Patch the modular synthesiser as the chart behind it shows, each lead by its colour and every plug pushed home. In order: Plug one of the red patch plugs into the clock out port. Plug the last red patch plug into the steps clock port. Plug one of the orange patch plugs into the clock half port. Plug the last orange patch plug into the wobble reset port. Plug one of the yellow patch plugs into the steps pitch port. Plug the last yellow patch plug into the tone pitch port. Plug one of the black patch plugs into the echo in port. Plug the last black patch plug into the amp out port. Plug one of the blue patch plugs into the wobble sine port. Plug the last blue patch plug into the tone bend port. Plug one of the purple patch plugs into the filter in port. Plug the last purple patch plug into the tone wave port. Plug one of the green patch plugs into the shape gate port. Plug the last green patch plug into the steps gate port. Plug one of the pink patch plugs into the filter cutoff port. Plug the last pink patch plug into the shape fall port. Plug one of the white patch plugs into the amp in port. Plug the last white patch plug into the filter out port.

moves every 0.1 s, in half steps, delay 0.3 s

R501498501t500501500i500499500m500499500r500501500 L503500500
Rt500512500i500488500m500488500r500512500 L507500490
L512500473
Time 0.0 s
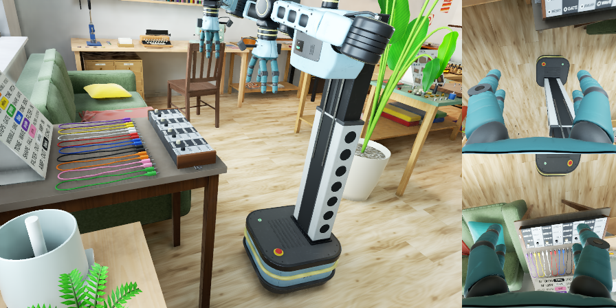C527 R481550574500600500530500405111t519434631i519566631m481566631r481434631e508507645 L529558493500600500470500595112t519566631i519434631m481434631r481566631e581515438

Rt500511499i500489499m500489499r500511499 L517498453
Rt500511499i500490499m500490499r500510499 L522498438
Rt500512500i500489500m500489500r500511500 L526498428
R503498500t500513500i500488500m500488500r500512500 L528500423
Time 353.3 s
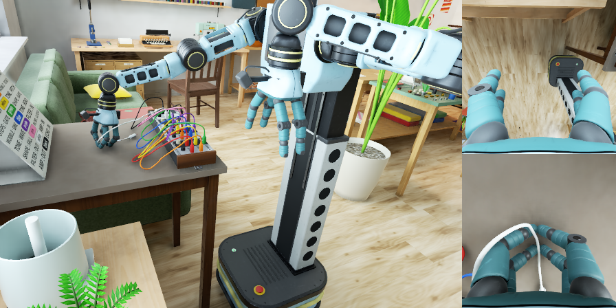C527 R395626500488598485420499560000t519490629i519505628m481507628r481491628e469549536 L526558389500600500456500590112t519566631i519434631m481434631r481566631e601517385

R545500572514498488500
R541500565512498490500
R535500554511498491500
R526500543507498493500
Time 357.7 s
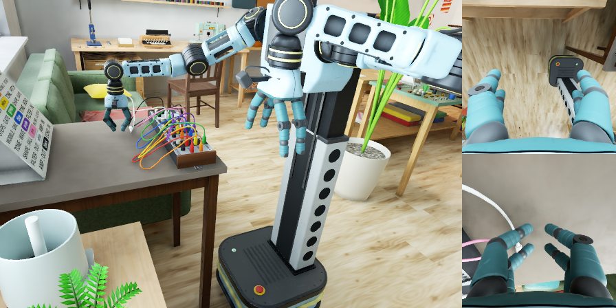C527 R398621531500600498403500475017t519483631i519517631m481517631r481484631e470556556 L526558389500600500456500590112t519566631i519434631m481434631r481566631e601517385

hold
hold
hold
R496498499494522497500
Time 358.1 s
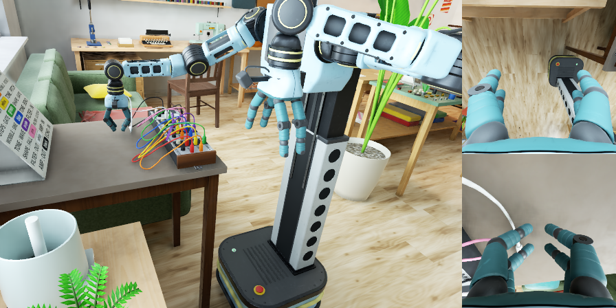C527 R398621531500600498403499475017t519483631i519517631m481517631r481484631e470556557 L526558389500600500456500590112t519566631i519434631m481434631r481566631e601517385

R490498493489542498500
R485498489483558498500
R485496486482564499500
R485496489479564502500
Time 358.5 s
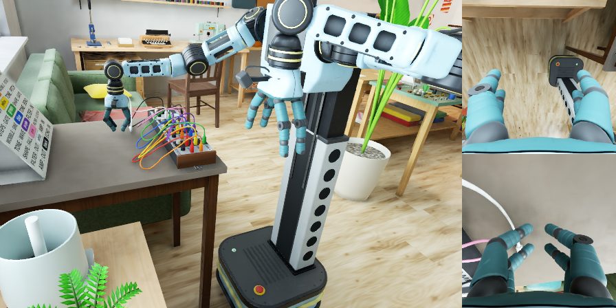C527 R397621531500600497402500480017t519483631i519517631m481517631r481484631e470556556 L526558389500600500456500590112t519566631i519434631m481434631r481566631e601517385

R486496492477566504500
R488496495478564506500
R488496495476564508500
R488496495475564512500
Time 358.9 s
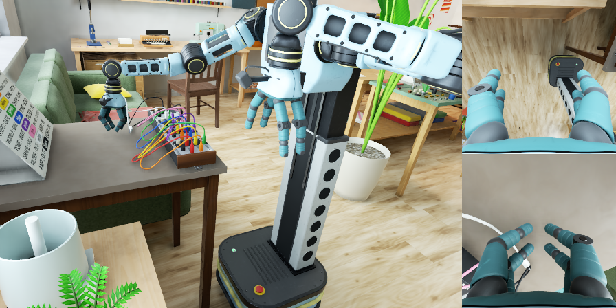C527 R394621528498599486401500517017t519483631i519517631m481517631r481484631e469555555 L526558389500600500456500590112t519566631i519434631m481434631r481566631e601517385

R488496495475564515500
R491496495478566518500
R494496495478562521500
R497498494478544521500
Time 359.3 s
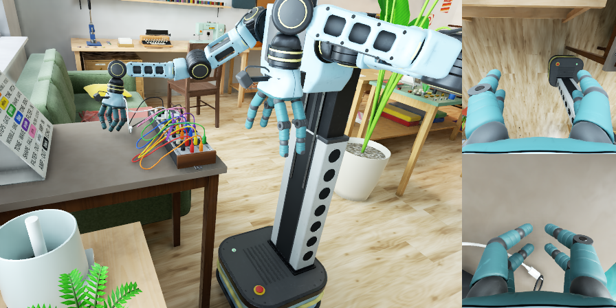C527 R392620527486596476415501552017t519483631i519517631m481517631r481484631e473560558 L526558389500600500456500590112t519566631i519434631m481434631r481566631e601517385

R498498493480524522500
R500498494485508516500
hold
hold
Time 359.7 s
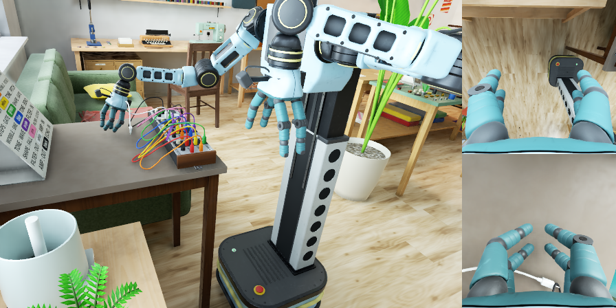C527 R390620526467590472435500576017t519483631i519517631m481517631r481484631e481569562 L526558389500600500456500590112t519566631i519434631m481434631r481566631e601517385

hold
hold
R493488493491498513500e506502508
R481478485481498526500e515510511
R474468481473498535500
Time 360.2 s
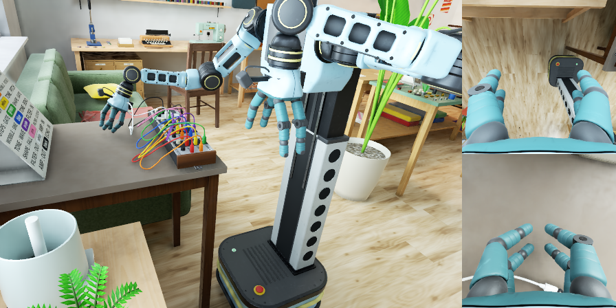C527 R390620525461587468437501578017t519483631i519517631m481517631r481484631e485572563 L526558389500600500456500590112t519566631i519434631m481434631r481566631e601517385

R472464480470498538500
R477460481469498537500
R478458482469498537500
R480456484469498537500
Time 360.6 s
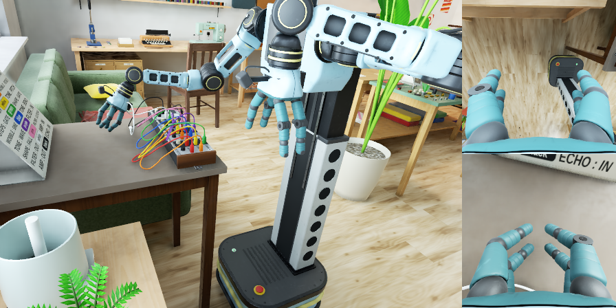C527 R387617523453579461436500577017t519483631i519517631m481517631r481484631e487573565 L526558389500600500456500590112t519566631i519434631m481434631r481566631e601517385

R483456486467498538500
R484456488467498538500
R487456491467498538500
R488454492469498537500
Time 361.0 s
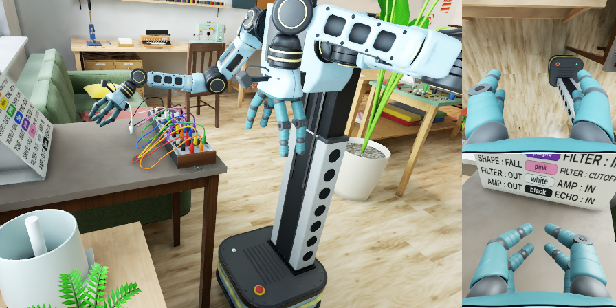C527 R382610519439560448435500576017t519483631i519517631m481517631r481484631e491576565 L526558389500600500456500590112t519566631i519434631m481434631r481566631e601517385

R491452495469500537500
R494452497469500537500
R496452499469500537500
R500452500467498538500
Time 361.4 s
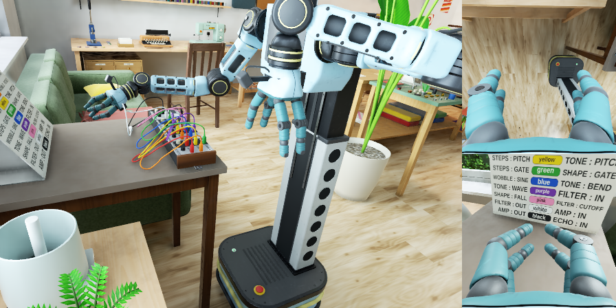C527 R379602517430535438434500575017t519483631i519517631m481517631r481484631e494578564 L526558389500600500456500590112t519566631i519434631m481434631r481566631e601517385

R501454501469498537500
R501466501478500526500
R501480501488500513500
R501492501
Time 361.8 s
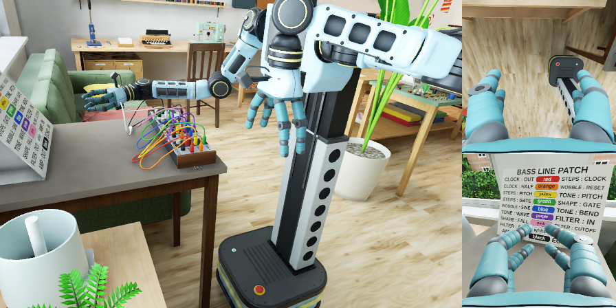C527 R378593516425508434434500575017t519483631i519517631m481517631r481484631e495579559 L526558389500600500456500590112t519566631i519434631m481434631r481566631e601517385

hold
hold
hold
hold
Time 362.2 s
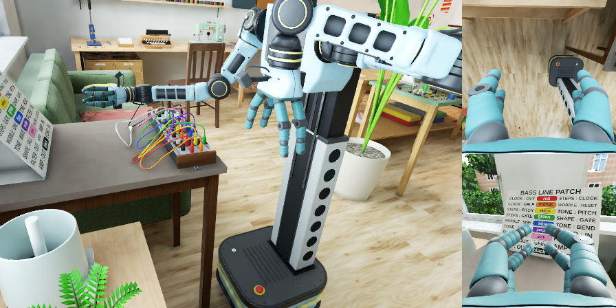C527 R378589516425493434434500575017t519483631i519517631m481517631r481484631e495579555 L526558389500600500456500590112t519566631i519434631m481434631r481566631e601517385

hold
hold
hold
R518492516503498503500
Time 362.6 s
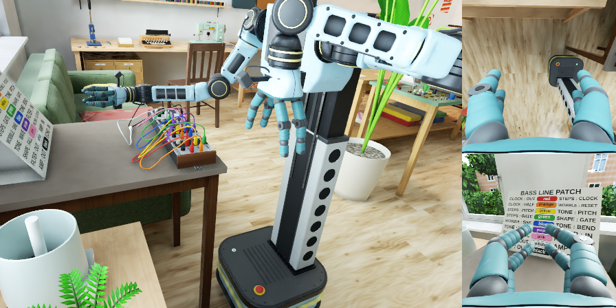C527 R378589516426493434433500575017t519483631i519517631m481517631r481484631e495579555 L526558389500600500456500590112t519566631i519434631m481434631r481566631e601517385

R532486530507496504500
R542482537527484509500
R541484535547470514500
R535486533563460515500
R528492529570458513500
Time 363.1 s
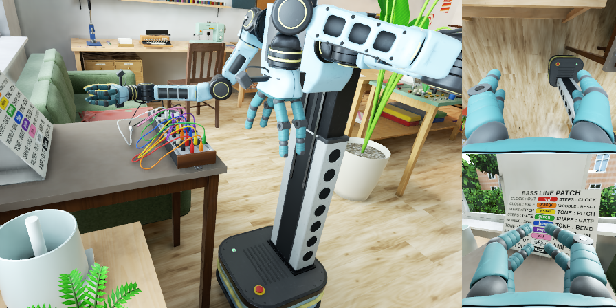C527 R381588519426494432432497574017t519483631i519517631m481517631r481484631e497580557 L526558389500600500456500590112t519566631i519434631m481434631r481566631e601517385

R524496527571458509500
R522498523571460506500
R522498523571462503500
R521500522571464500500
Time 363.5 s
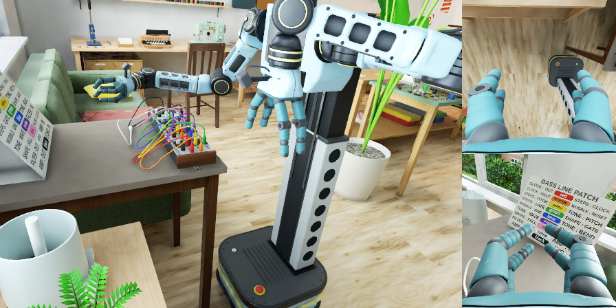C527 R387586523442515420421469552017t519483631i519516631m481517631r481484631e496579570 L526558389500600500456500590112t519566631i519434631m481434631r481566631e601517385

R519500521571466497500
R519502521572468493500
R519504521569472490500
R521506522569476488500
